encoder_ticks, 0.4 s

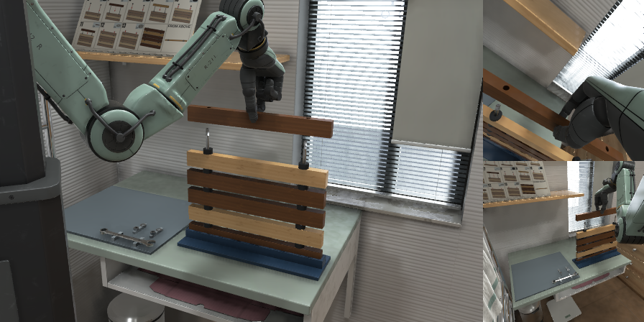R joints 80 27 107 20 -101 -24, 260 -562 1102, 0 0 -100, 68 -73 0, 6, tips 19 37 149, 22 71 150, 9 54 76, -13 52 68. Torso joints 751. Base. Camera -745 -151 1342, 89 -33 -31, -34 -94 1
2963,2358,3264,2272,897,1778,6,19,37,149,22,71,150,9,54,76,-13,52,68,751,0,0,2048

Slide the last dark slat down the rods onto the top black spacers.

2971,2343,3287,2271,888,1772,0,21,54,144,24,55,144,9,54,76,-13,52,68,751,0,0,2048
